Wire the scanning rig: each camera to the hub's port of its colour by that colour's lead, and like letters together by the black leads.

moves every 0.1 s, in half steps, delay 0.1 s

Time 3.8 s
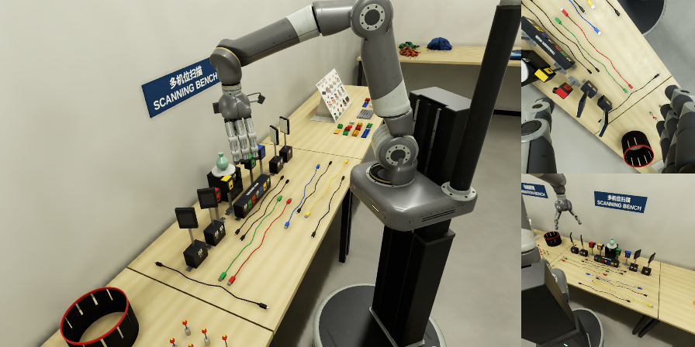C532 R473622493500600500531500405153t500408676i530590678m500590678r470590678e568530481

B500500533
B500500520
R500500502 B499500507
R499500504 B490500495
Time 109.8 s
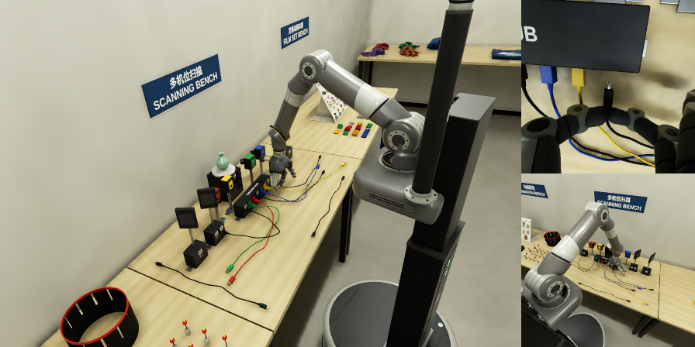C532 R505731591496600496544505589000t500486658i530615665m500509660r470617663e546579554

R484500507500500500500
R487500507
R488500508
R490500507
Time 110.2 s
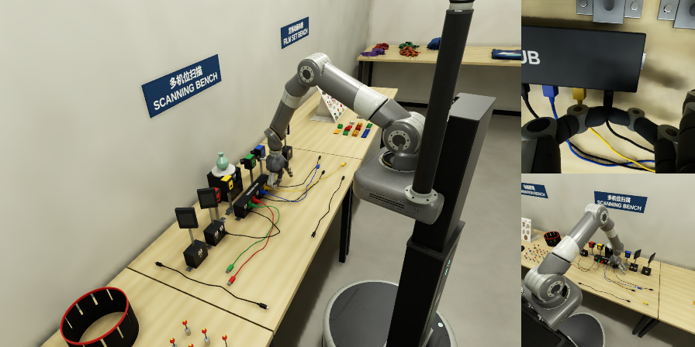C532 R502731592497600496544505589000t500486658i530615665m500509660r470617663e543581553

R488500505
R488498505
hold
R493500504
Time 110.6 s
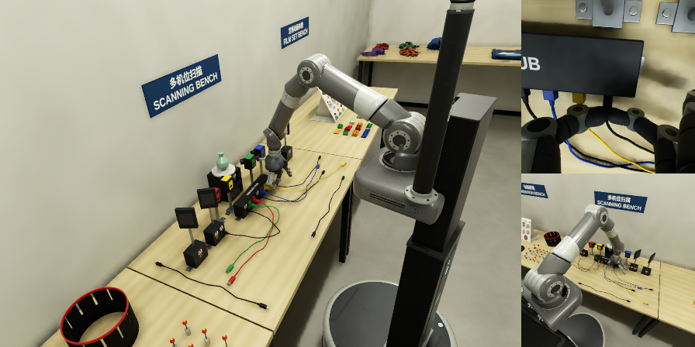C532 R501731593497600496545505589000t500486658i530615665m500509660r470617663e543582553

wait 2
R484498507503498503500
R476496509504494507500
R470496512
R470496515
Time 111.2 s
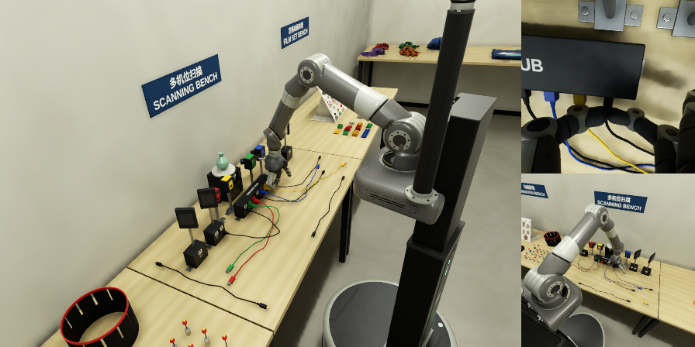C532 R500730593495600497543505590000t500486657i530615665m500509660r470617663e544582554

R470494512
R470492512
hold
hold
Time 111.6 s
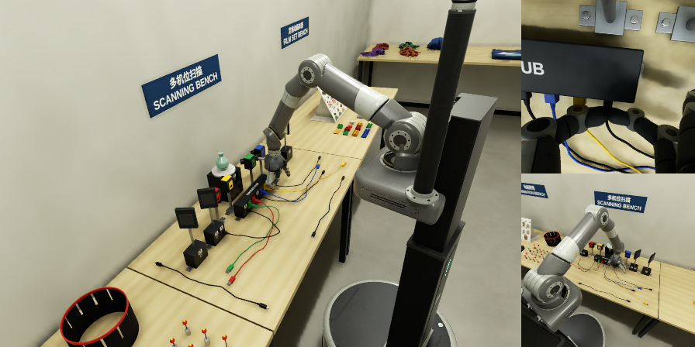C532 R499730594495600497542505590000t500486657i530615665m500509660r470617663e543582554

R483492505t500502499i500503498m500495498
R494492500t500500499m500499499r500503498
R496494498t500494500i500505496m500508499r500507495
Rt500492500i500505496m500510499r500507494
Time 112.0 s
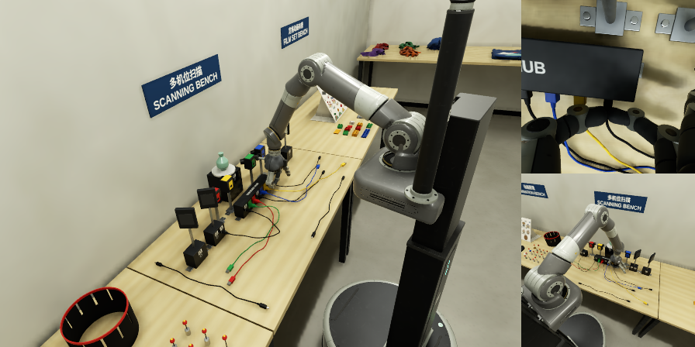C532 R499730594494600497542505591000t500486658i530615665m500509661r470618663e544581554

Rt500492501i500505496m500510500
R499500501t500496500i500505496
Rt500498500i500505495m500502500
R501496499i500504496
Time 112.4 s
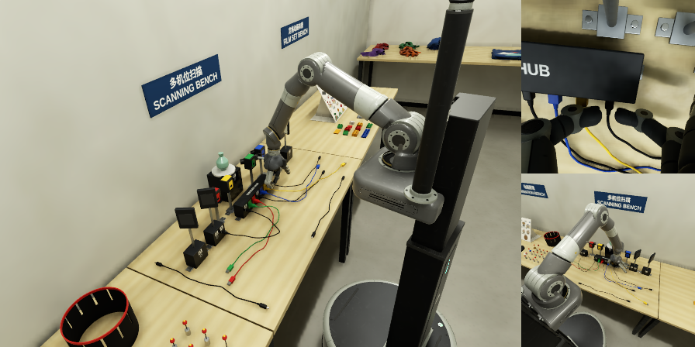C532 R499729594494600498542505591017t500479657i530621661m500520660r470624657e544581553

R505476490500496500500t500500501i500504496m500499500
R508454476500490500500i500503497
R499450446501482499500
R487458419500474497500
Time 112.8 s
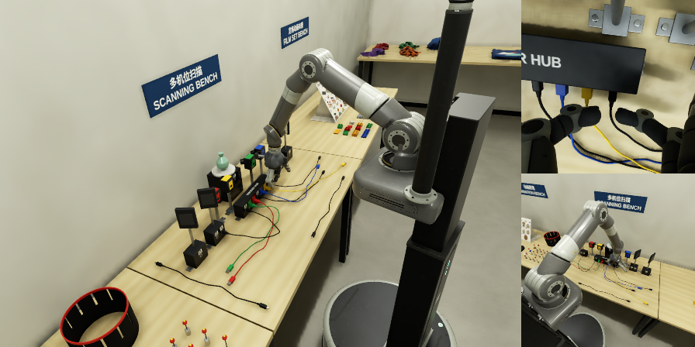C532 R500724591494600497539505592018t500479658i530620661m500519660r470625657e546576551

R476468407500468497500i500503497
R471476404500464497500i500503497
R469482403501462499500i500503497
R467486403501460499500i500503497e490484460
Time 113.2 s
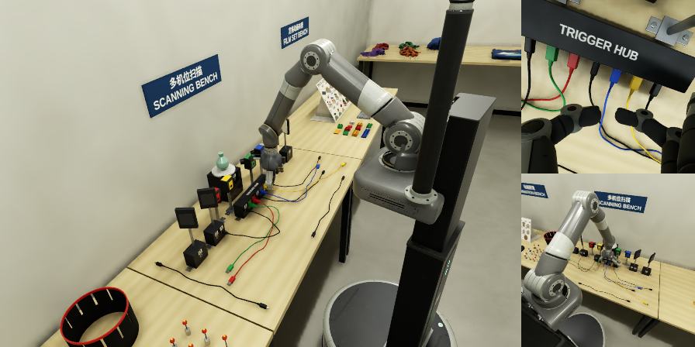C532 R495716571496600497516504599017t500479658i530618663m500519660r470625657e544567540

R467490400500458497500i500503497e489488461
R467492403499458499500e485492457
R468494401500456500500i500505496e483494456
R467496400501454499500i500506495e483498456
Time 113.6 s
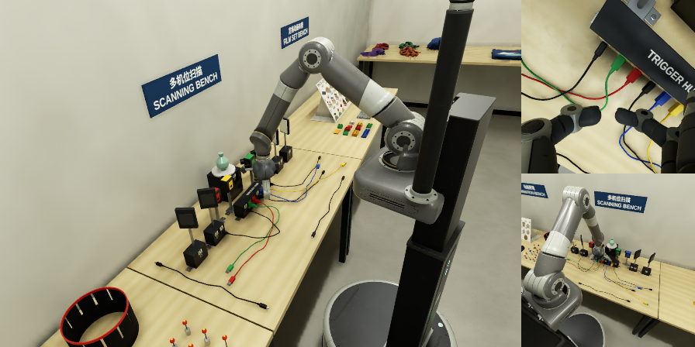C532 R488714549498600497484503599017t500479658i530616665m500519660r470625657e542564530

R465498401501454499500i500505496
R467498403503454500500i500505496
R468500401501454501500i500505496
R468502401500454500500i500505496
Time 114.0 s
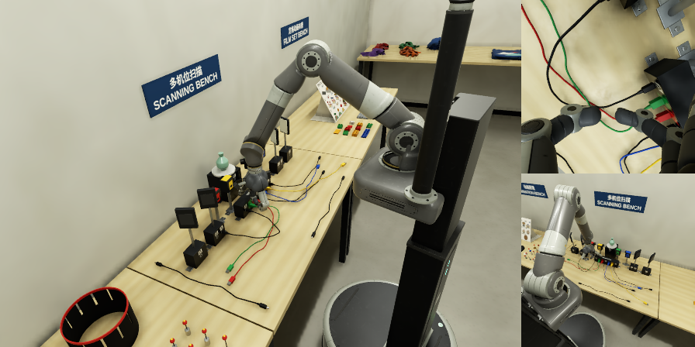C532 R480713527499600498450501586017t500479658i530620661m500519660r470625657e538563519

R468502401501454499500
R467504403503454500500
R468506401501456501500
R468508401501458501500i500502498
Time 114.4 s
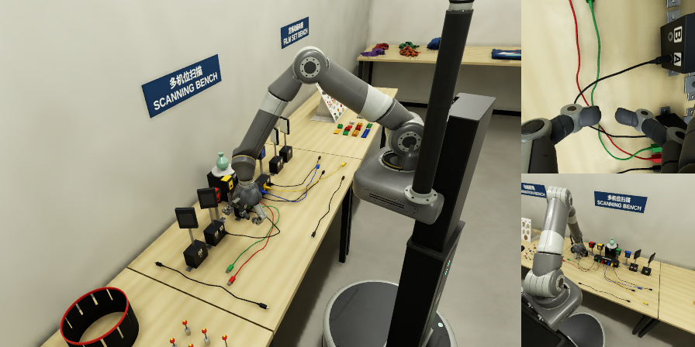C532 R473714505500600499422500563017t500479658i530623659m500519660r470625657e533566509

R467508403501460501500
R468512401500462500500
R468514401501464501500i500503497
R469518406500468503500
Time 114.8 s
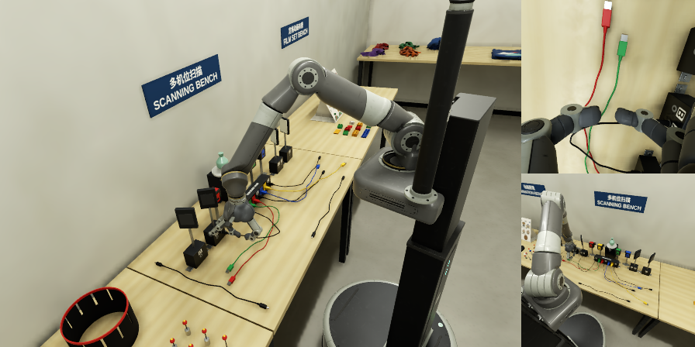C532 R466716483500600500406500535017t500479658i530623659m500519660r470625657e528572499

R472518414499474501500
R476520430500480503500
R482520448500488503500
R490520466500494500500
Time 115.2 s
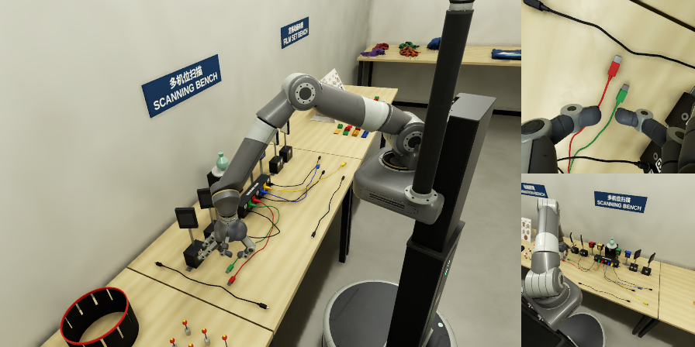C532 R459720464499600500401499515017t500479658i530622659m500519660r470625657e524580489

R496512484
hold
hold
hold
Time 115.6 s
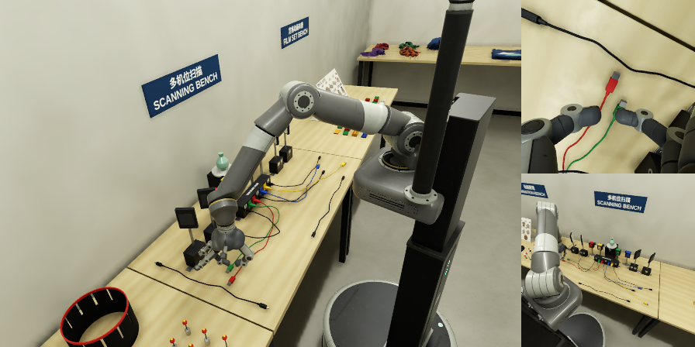C532 R458723459499600501401499512017t500479658i530622659m500519660r470625657e523584486

hold
hold
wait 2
R500500503
hold
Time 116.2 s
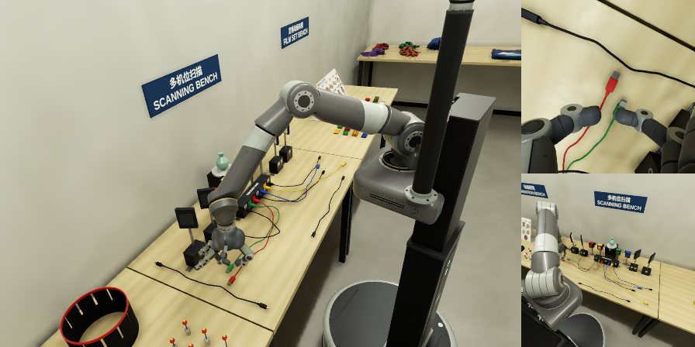C532 R458723459499600500401499512017t500479658i530622659m500519660r470625657e523584486

hold
hold
R501518499
R500538497500498500500
R500548497
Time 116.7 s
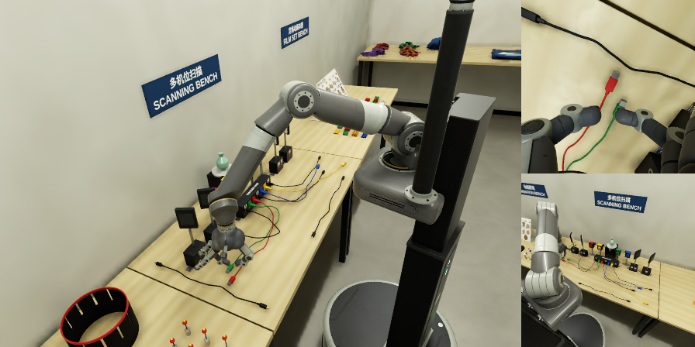C532 R458724459499600500401499512017t500479658i530622659m500519660r470625657e522585486

R499546499499498501500
R503538500
R501528501
R500522500
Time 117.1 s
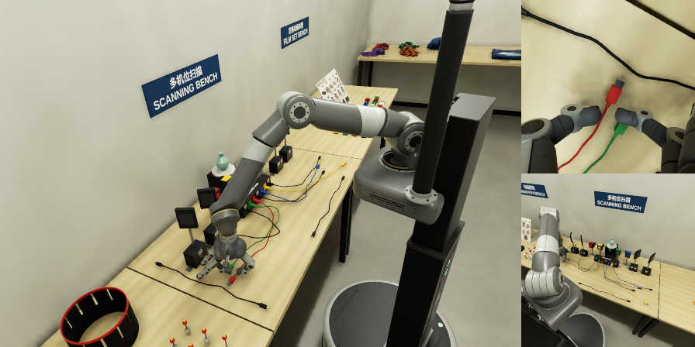C532 R458735459499600500401499511017t500479658i530622659m500519660r470625657e519592485

R501518499t500504500i500502498m500496500
R500508500t500505500m500495500
Rm500495500
Rt500504500m500495500
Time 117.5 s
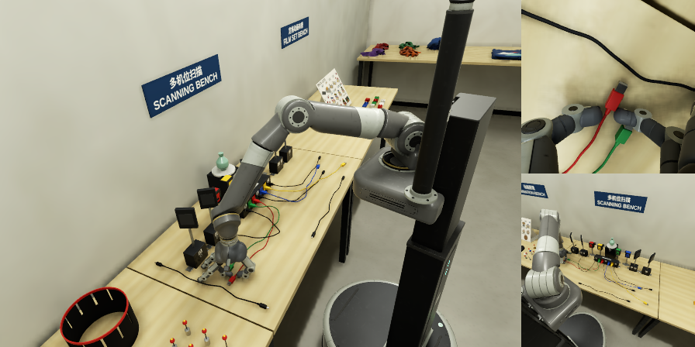C532 R458738459498600500401498511012t500481658i530622659m500516660r470625657e519595485

R500502500t500503500m500495500
Rt500504500m500495500
R500502500500498500500t500504500m500495500
Rt500504500m500495500
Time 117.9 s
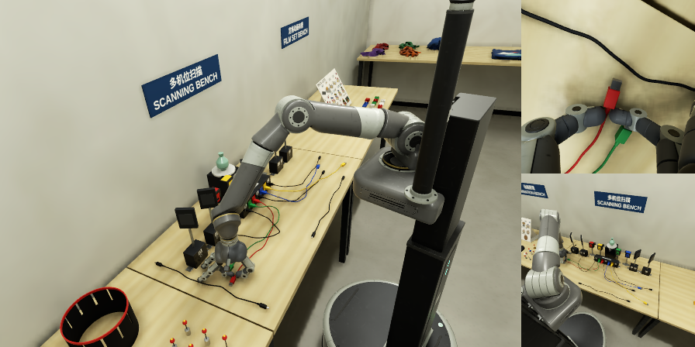C532 R458738459498600500401498511003t500485658i530622660m500511660r470625657e519595485

Rt500502498m500495497r500499501
Rt500503498i500501499m500494497r500496504
Ri500499500r500495504
R501494501m500494497r500494505
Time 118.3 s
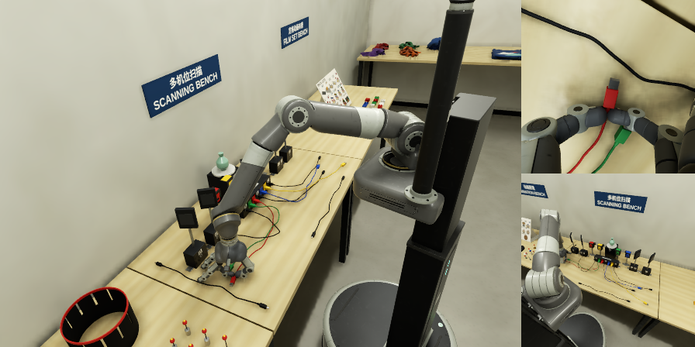C532 R458738459498600500401498510000t500486658i530622660m500509660r470624658e519595485

R501482501500502500500
R501460499501506499500
R501438499500512497500i500503497r500498501
R510418499499524496500
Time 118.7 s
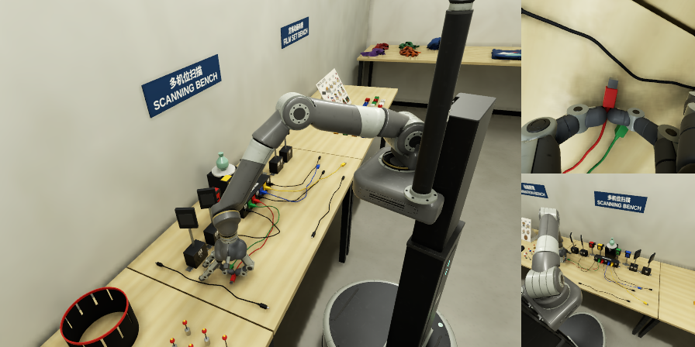C532 R458734459498600500401498512000t500486658i530616665m500509660r470618662e520591485

R524410499499536496500
R558438501497544494500
R592474505497548491500e534438504
R604494512497552491500e532446505
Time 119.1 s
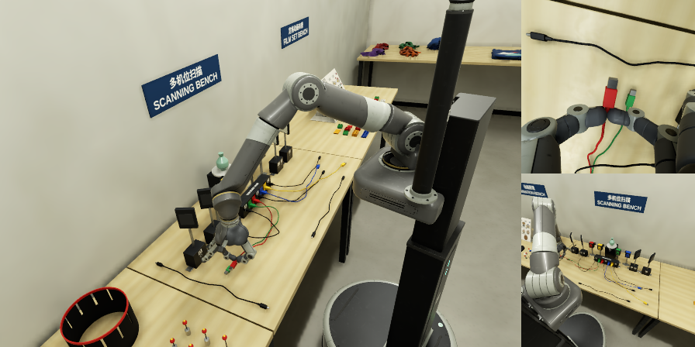C532 R465717458501600498407501537000t500486658i530614666m500509660r470616663e527576485

R604498518496556493500e532450508
R602498528495556494500
R598498537495556494500
R587496553493558496500
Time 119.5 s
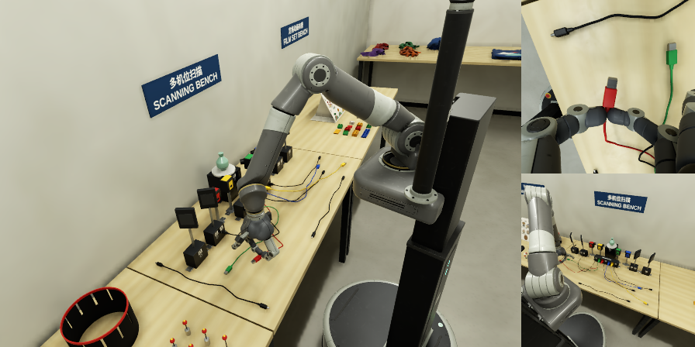C532 R488716462504600494431507572000t500486658i530614666m500509660r470616663e534564487

R576492566493558496500
R562488579492556494500
R545486586492556497500
R515482593493556498500
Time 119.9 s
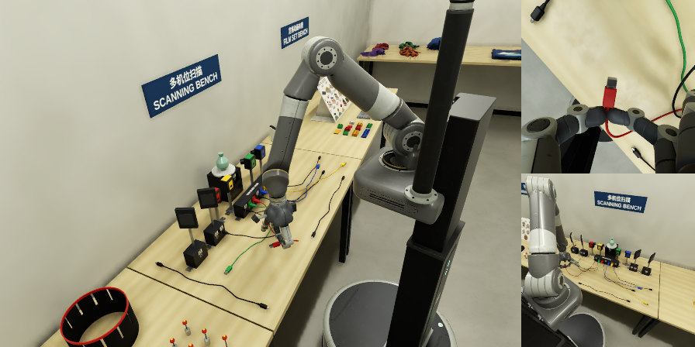C532 R505714476503599487469513594000t500486658i530614666m500509660r470616663e541556498

R485476593493554498500
R453474582492552500500
R428474570493550501500
R416476559494546500500
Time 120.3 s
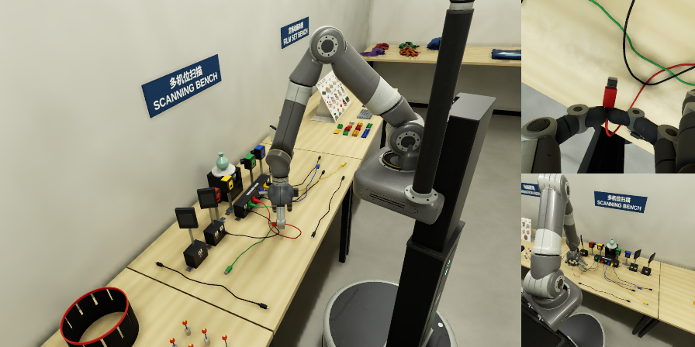C532 R502709496496598481511519597000t500486658i530614666m500509660r470616663e547552514

R412476552496540501500
R412478552497528503500
R412480555499516501500e481524515
R410484556500508500500
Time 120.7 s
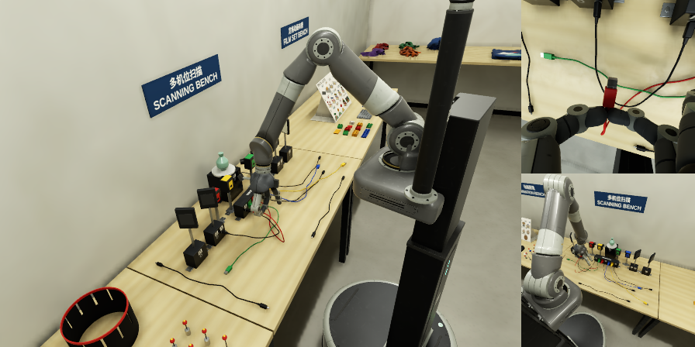C532 R483704508489597480540523589000t500486658i530614666m500509660r470616663e545555516

R410488556
R419496548
R431504543
R446510534
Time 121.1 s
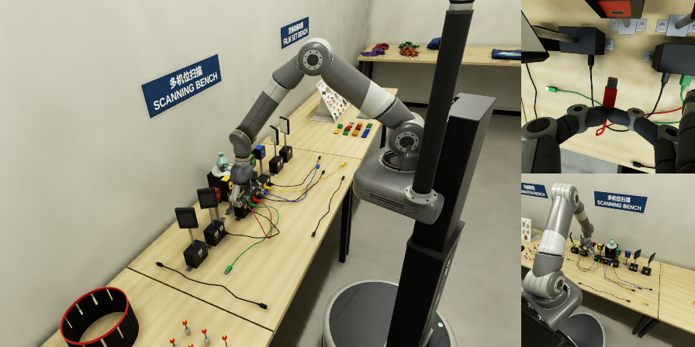C532 R464702521489597480543523587000t500486658i530614666m500509660r470616663e538563520

R464510523500500503500
R481506509
hold
R500498500
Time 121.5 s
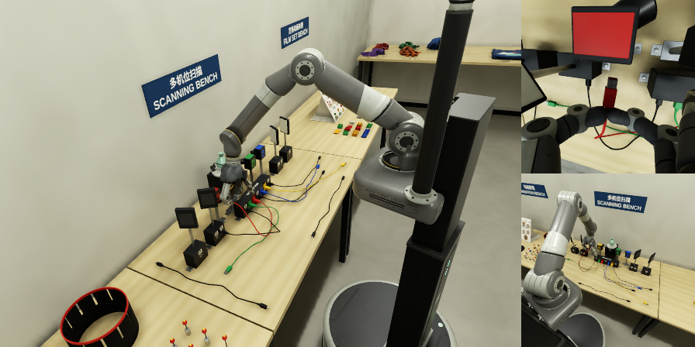C532 R455704526489597479543523587000t500486658i530614666m500509660r470616663e533570522

hold
R499500501500500503500
R490500501498500507500
R480498502497498511500
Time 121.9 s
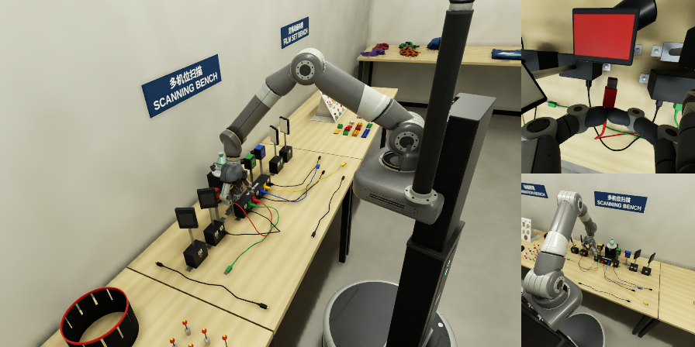C532 R455703526488597480542524587000t500486658i530614666m500509660r470616663e534570522

R480500505497498508500
R483500508
R487500507
R491500505499500501500
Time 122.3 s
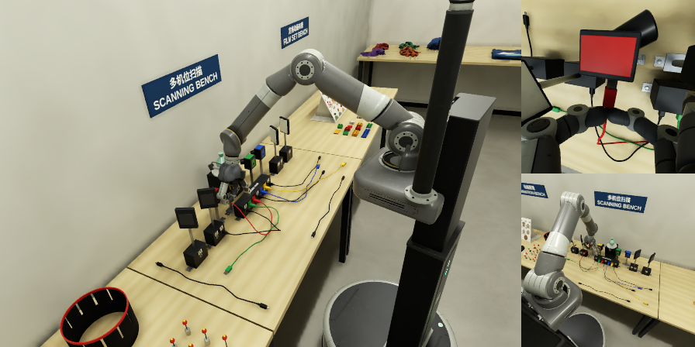C532 R450703527483596478540528587000t500486658i530614666m500509660r470616663e534571525

R493500504490500507500
R493500507478500512500
R497500508474500513500
R497498508477502513500
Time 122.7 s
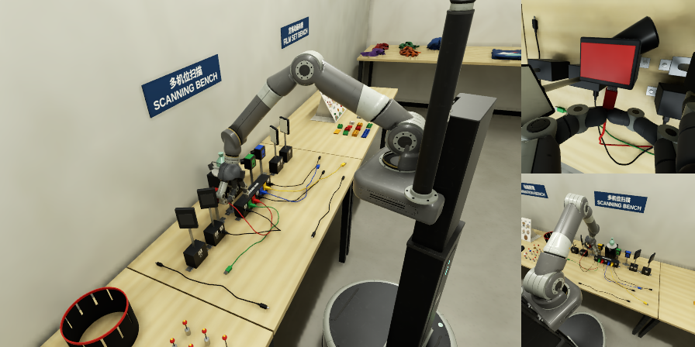C532 R449704527479593470539536585000t500486658i530614666m500508660r470616663e535573532

R496496504496500504500
R494496503516500493500
R492498497524500488500
R493498501524502488500t500504498m500494497r500499501
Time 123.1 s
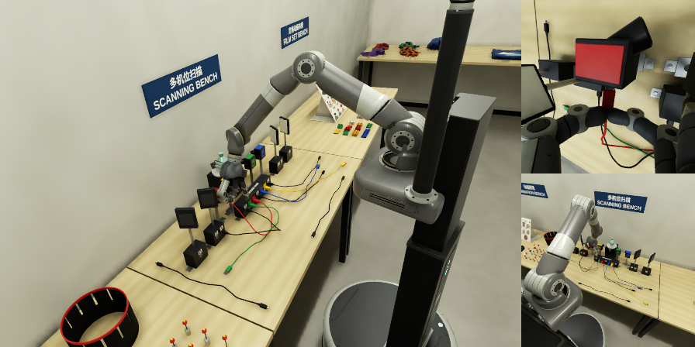C532 R449704528477591467538540583000t500486658i530614666m500508660r470616663e536574535

R494498514512514489500
R495498521500526492500t500504498i500504497m500493496r500498502
R494500520499520496500t500505497m500492495r500497502
hold
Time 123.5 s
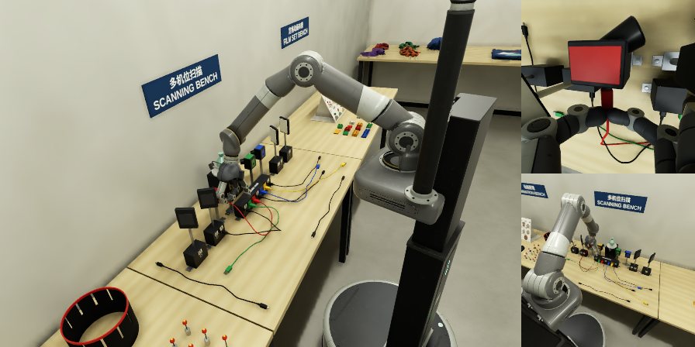C532 R450704529482596477549529582000t500486658i530614666m500509660r470616664e533572525

Rt500507496i500501499m500490494r500497502
R491498514m500489494r500497502
R491498514499500501500
R494500514490502507500t500508496i500501499m500488493r500497502
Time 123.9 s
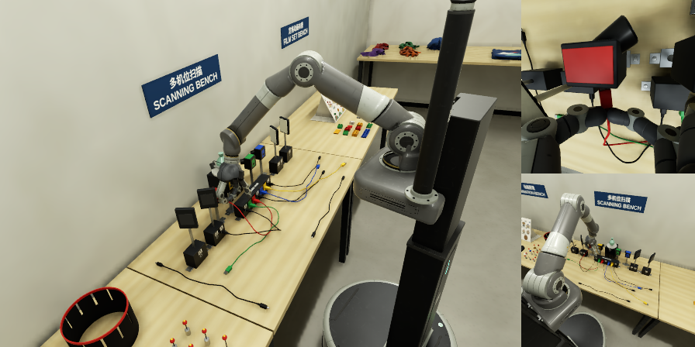C532 R450704529482596477552529580000t500486658i530615665m500508660r470612666e533572525

R495502513478502512500
R495502513474502513500t500509495i500502499m500486492r500497502
R495502513476502512500
R494500511494502503500t500510494i500501499m500485491r500497502
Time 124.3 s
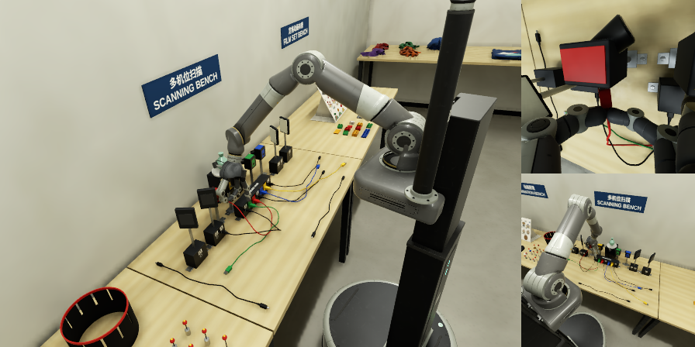C532 R450704529475590465549543576000t500486658i530613667m500508660r470609668e536574536

R491500508514502492500r500497502
R491500505526500487500t500511493i500498502m500484489r500497502
R491498508527502485500t500512493i500496503m500483489r500497502
R493498510527502485500i500497502r500497502
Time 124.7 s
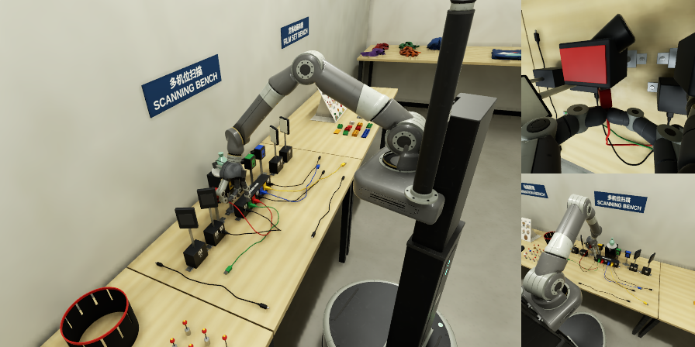C532 R450704529478593470550537578000t500486658i530614666m500508660r470606671e535573531

R493498510526502487500i500499500m500482488r500497502
R491500508506502497500t500513492m500481487r500497502
R491500511487502507500
R494498517486502508500t500514491i500504497m500480486r500497501
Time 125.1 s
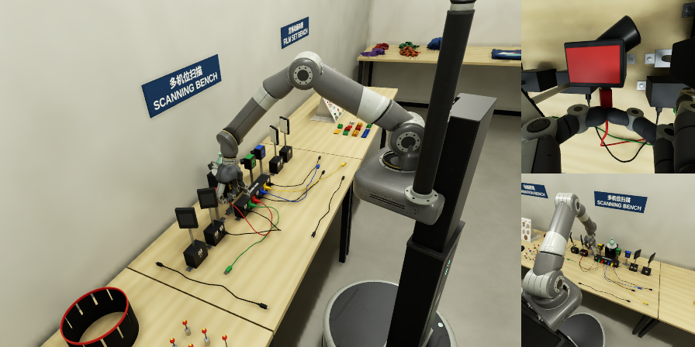C532 R450704528485597483552523582000t500486658i530606671m500508660r470602673e531572520

hold
Rt500515491i500504497m500479486r500497501
Rm500478485r500497501
R492498515
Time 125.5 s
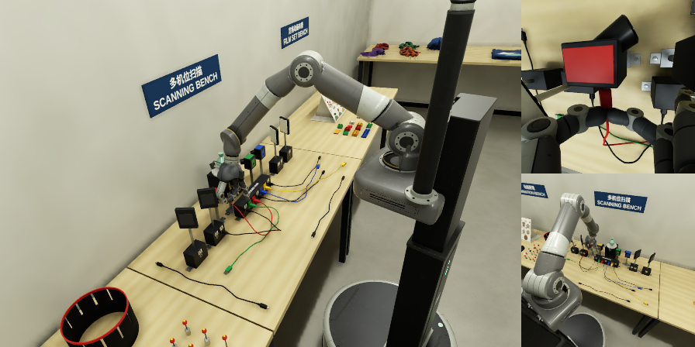C532 R450704529482596477552529580000t500487658i530605672m500508660r470599674e533572525

Rt500516490i500504497m500477484r500497501
hold
hold
R495498513
